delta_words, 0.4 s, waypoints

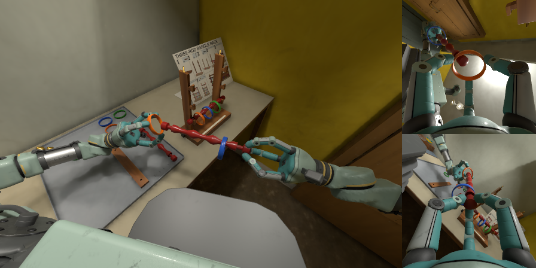R 126 316 221, -94 -4 35, 35 -26 90, 19, tips 0 -15 146, 16 10 146, -16 10 145. L -150 322 325, 91 -41 2, -9 -14 99, 63, tips 0 39 146, 34 -20 146, -34 -20 146. Base. Head 12 48. Camera 553, 0 75 67, 100 0 0

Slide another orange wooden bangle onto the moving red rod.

R right 0 tipaway 0 close 15t500518491i467485474m531486479 L right 78 down 2 near 30 tipaway 0 close 15t500492498i489506497m511506497 B500500500 E499500
